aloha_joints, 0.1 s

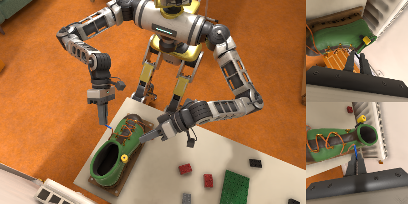R joints 83 29 -69 99 56 -72 -30, 570 -27 195, 65 35 -68, 72 2 70, 5. L joints 64 47 -45 100 -96 58 -66, 565 135 203, 54 -66 -52, 70 1 72, 16. Torso joints 236. Base. Camera 793 255 862, -48 -20 -85, -43 90 3
[1.110, 0.829, -0.788, 1.746, -1.682, 1.019, -1.146, 0.14, 1.454, 0.498, -1.205, 1.736, 0.980, -1.253, -0.525, 0.04, 0.236, 0.000, 0.000, 0.000]

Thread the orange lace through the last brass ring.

[1.111, 0.818, -0.794, 1.737, -1.690, 1.015, -1.146, 0.14, 1.459, 0.364, -1.223, 1.664, 0.914, -1.249, -0.465, 0.00, 0.236, 0.000, 0.000, 0.000]
